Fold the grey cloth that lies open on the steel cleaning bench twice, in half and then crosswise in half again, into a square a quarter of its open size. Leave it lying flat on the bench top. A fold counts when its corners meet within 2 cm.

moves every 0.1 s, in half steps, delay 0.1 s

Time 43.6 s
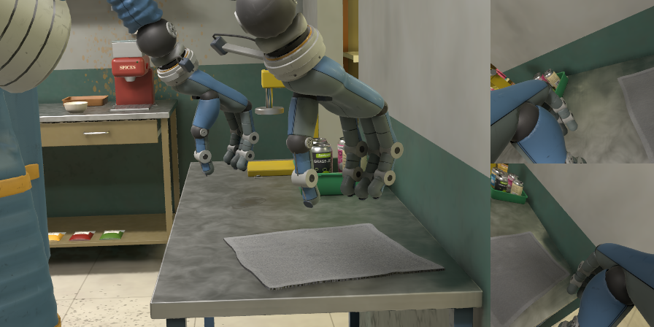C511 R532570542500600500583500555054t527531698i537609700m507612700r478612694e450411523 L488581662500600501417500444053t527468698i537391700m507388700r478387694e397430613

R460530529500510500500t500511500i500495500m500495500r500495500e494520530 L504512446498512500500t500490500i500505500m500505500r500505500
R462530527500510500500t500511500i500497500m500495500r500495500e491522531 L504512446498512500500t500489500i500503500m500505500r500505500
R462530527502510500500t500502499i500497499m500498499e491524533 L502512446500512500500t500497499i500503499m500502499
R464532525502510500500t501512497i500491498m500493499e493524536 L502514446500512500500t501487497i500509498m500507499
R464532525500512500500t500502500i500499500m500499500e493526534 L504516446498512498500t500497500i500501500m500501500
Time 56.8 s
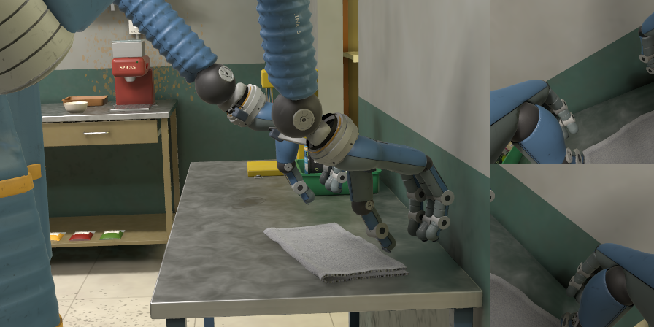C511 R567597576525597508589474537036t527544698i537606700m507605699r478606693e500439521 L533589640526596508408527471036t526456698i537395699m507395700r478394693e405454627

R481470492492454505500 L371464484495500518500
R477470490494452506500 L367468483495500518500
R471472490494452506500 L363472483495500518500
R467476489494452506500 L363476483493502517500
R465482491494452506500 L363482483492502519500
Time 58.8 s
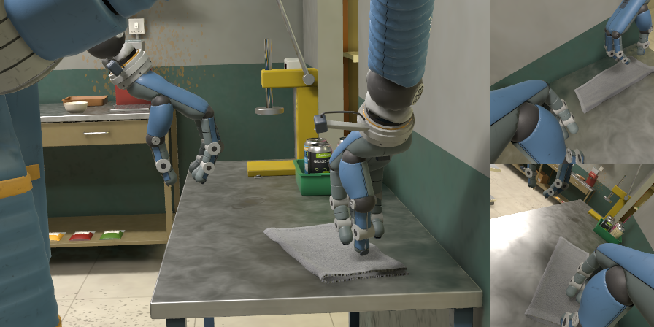C511 R546599571502600500481500598036t527544698i537606700m507605699r478606693e537467455 L468579631500600500405500470036t526456698i537395699m507395700r478394693e375421623

hold
hold
hold
R496498500500500500500
hold
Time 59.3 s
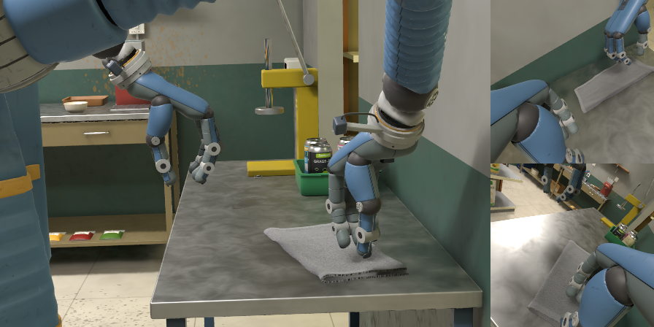C511 R546599570500600500473500596036t527544698i537606700m507605699r478606693e538471453 L468580630500600500405500470036t526456698i537395699m507395700r478394693e375421623

hold
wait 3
L498498498
hold
hold
R496512502
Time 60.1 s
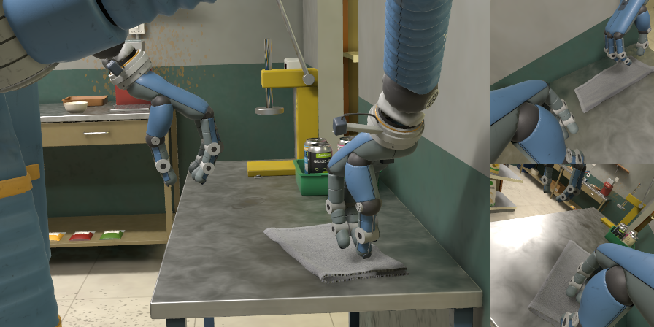C511 R546600570500600500473500596036t527544698i537606700m507605699r478606693e538471454 L468580630500600500405500470036t526456698i537395699m507395700r478394693e375421623

R496530504
R496542504
R498544504
R498534502
R496524500
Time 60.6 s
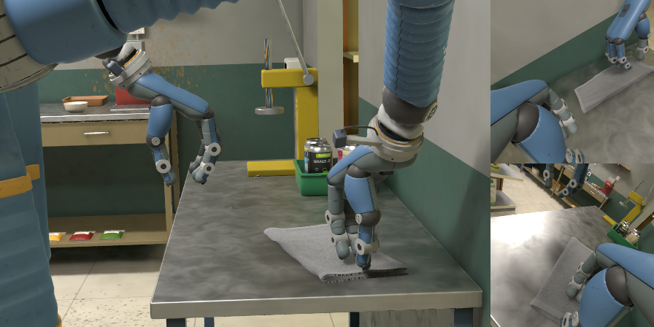C511 R546606571500600500473500596036t527544698i537606700m507605699r478606693e539475456 L468580630500600500405500470036t526456698i537395699m507395700r478394693e376421623

R496512500
hold
hold
Rm500502501 L498498502
hold
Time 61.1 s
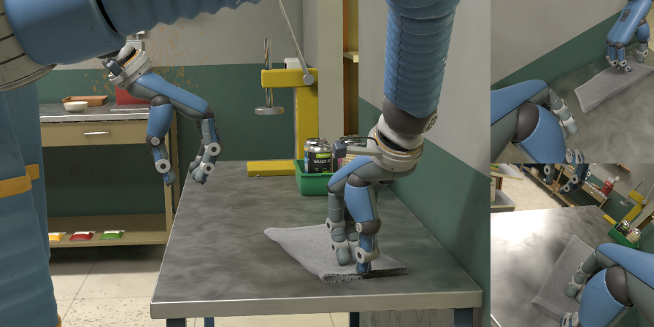C511 R546608571500600501473499596035t527544698i537604699m507604699r478606693e540477456 L468580630500600500405500470036t526456698i537395699m507395700r478394693e376421623

hold
Rt500504500i500497500m500496500r500495500
R496502498
Rt500504500i500497500m500496500r500495500
Rt500503500i500497500m500496500r500495500
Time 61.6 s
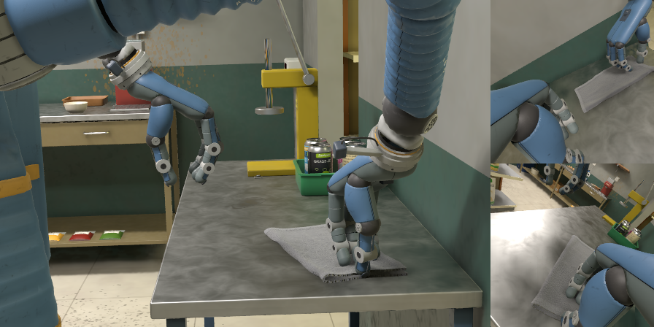C511 R546608572500600501473499596028t527548698i537602699m507601699r478601693e540477456 L468580631500600500405500470036t526456698i537395699m507395700r478394693e376421623

Rt499503500i500497500r500495500
Rt499503500i500497500m500496500r500495500
R496500496t500504500i500497500m500496500r500495500
Rt500504500i500497500r500495500
R496502496t500504500i500497500m500496500r500495500
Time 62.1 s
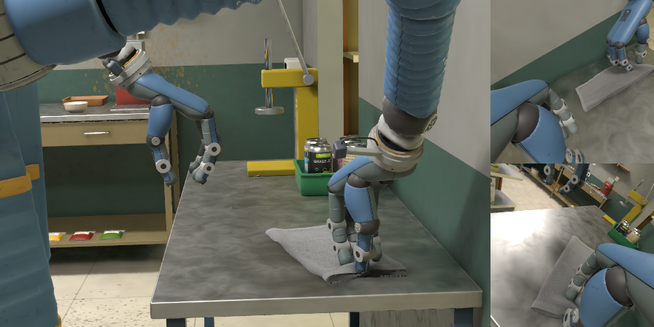C511 R546608571500600501473499596017t527553698i537597699m507595699r478593694e540477456 L468580631500600500405500470036t526456698i537395699m507395700r478394693e376421623

Rt500504500i500497500r500495500
Rt500504500m500496500r500495500
Rt500504500i500497501m500496501r500495500
Rt500505500i500497501r500495500
Rt500505500i500496500m500495500r500495500
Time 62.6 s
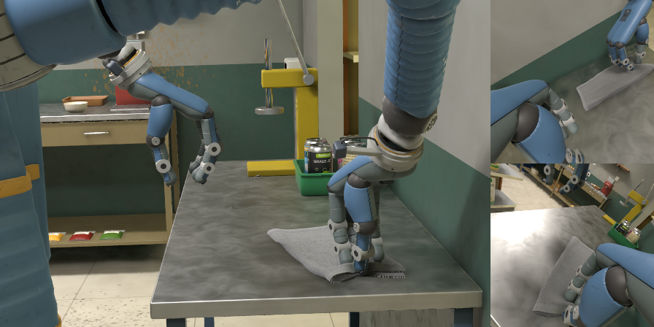C511 R546608571500600501473499596010t527557698i537593700m507591700r478586694e540477456 L468580630500600500405500470036t526456698i537395699m507395700r478394693e376421623

Rt500506500i500494500m500494500r500495500
Rt500507499i500494499m500494499
Rt499502499i500493499m500499499
R496502496t500516495i500491497m500495497r500501500
Rt502529490i499485494m500491496r500501500
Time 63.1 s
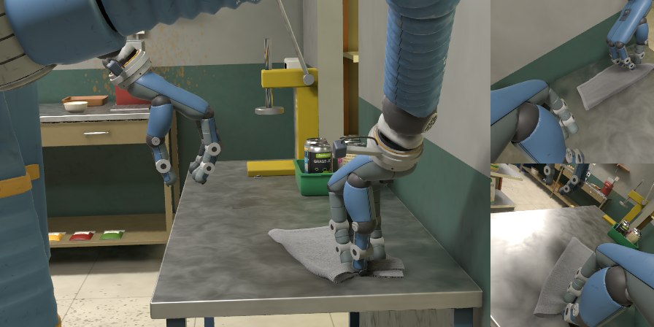C511 R546608571500600501473499596004t527558699i537588700m507587700r478581694e540477456 L468580630500600500405500470036t526456698i537395699m507395700r478394693e376421623

Rt503539485i499480491m501488495
R496502498
hold
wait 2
R496494500500500500500
R496488502
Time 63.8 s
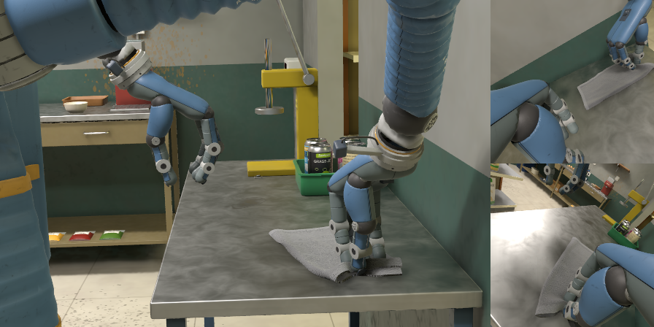C511 R547608571500600501473500596000t528563698i537589700m507585699r478581694e540477456 L468580630500600500405500470036t526456698i537395699m507395700r478394693e376421623

R494478506
R491458513498502500500
R488438525
R485418543
R483408561498502500500
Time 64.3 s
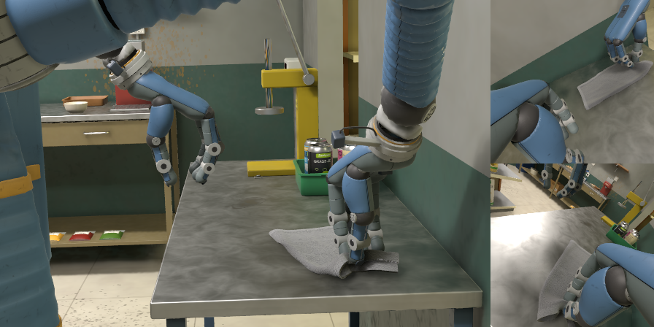C511 R546603573500600500473500596000t528563698i537589700m507585699r478581694e539473457 L468580631500600500405500470036t526456698i537395699m507395700r478394693e375421623

R478412578498504500500
R475422592
R470442604
R469460610500502498500
R467484614
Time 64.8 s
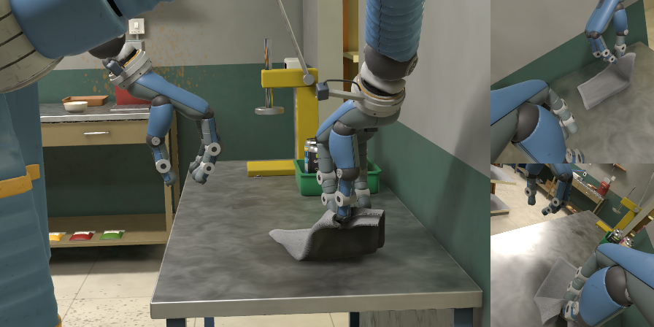C511 R541587591499600499475501597000t528563698i537589700m507585699r478581694e534461474 L468580631500600500405500470036t526456698i537395699m507395700r478394693e376421623

R467506614502504498500
R467532610
R472552600
R476564580504504498500
R481568559
